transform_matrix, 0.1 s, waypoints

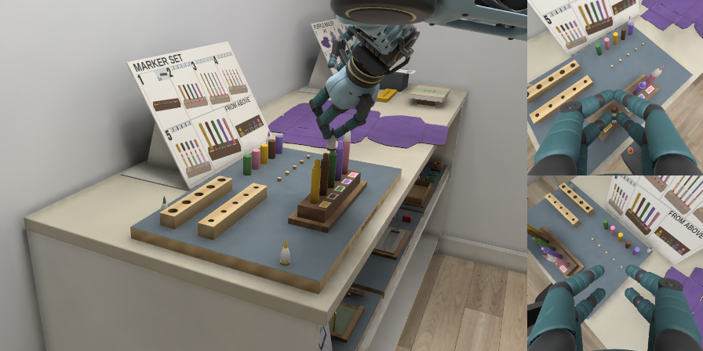R 518 -253 248, 38 39 -84, 71 -71 0, 27, tips 19 -22 131, 19 22 131, -19 22 131, -19 -22 131. L 438 45 200, 48 -40 -78, -64 -77 0, 0, tips 19 5 131, 19 -8 130, -19 -11 132, -19 9 132. Base. Camera 151 905 456, 41 -84 -37, -89 -45 3
right matrix: 0.595 0.708 0.381 0.518 0.594 -0.706 0.386 -0.253 0.542 -0.003 -0.840 0.248; gripper: 0.027; thumb: 0.019 -0.022 0.131; index: 0.019 0.022 0.131; middle: -0.019 0.022 0.131; ring: -0.019 -0.022 0.131
left matrix: 0.596 -0.643 0.481 0.438 -0.501 -0.766 -0.403 0.045 0.627 -0.001 -0.779 0.200; gripper: 0.000; thumb: 0.019 0.005 0.131; index: 0.019 -0.008 0.130; middle: -0.019 -0.011 0.132; ring: -0.019 0.009 0.132
base: 0.000 0.000 0.000

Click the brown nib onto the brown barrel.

right matrix: 0.592 0.707 0.387 0.519 0.595 -0.707 0.383 -0.253 0.544 0.004 -0.839 0.247
left matrix: 0.596 -0.644 0.480 0.438 -0.503 -0.765 -0.402 0.045 0.626 -0.002 -0.780 0.199; thumb: 0.019 0.002 0.130; index: 0.019 -0.005 0.129; middle: -0.019 -0.004 0.129; ring: -0.019 0.002 0.130
base: 0.000 -0.001 0.001
